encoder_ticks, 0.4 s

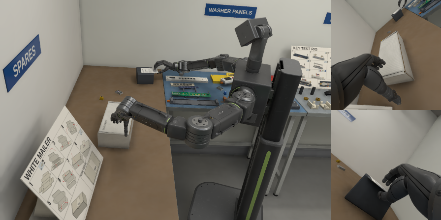R joints 58 63 -80 50 30 46 53, 643 -467 880, 75 35 -56, 51 24 83, 24, tips 12 21 104, 18 58 105, 3 58 105, -10 58 102, -23 60 92. L joints 91 69 -90 85 116 -58 -41, 557 341 938, 4 -5 -100, -64 77 -7, 81, tips 13 10 103, 18 -90 104, 3 -89 105, -11 -90 102, -24 -88 86. Torso joints 642. Base. Camera 128 1381 1709, 19 -84 -51, -96 -27 8
2704,2763,1141,2622,2393,2574,2652,24,12,21,104,18,58,105,3,58,105,-10,58,102,-23,60,92,3085,2834,1022,3019,3368,1389,1577,81,13,10,103,18,-90,104,3,-89,105,-11,-90,102,-24,-88,86,642,0,0,2048

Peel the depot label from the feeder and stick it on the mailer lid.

2703,2765,1142,2625,2394,2572,2652,16,12,25,104,18,53,105,3,53,105,-10,53,102,-23,55,92,3085,2834,1022,3019,3368,1389,1577,81,13,10,103,18,-90,104,3,-90,105,-11,-90,102,-24,-88,86,642,0,0,2048
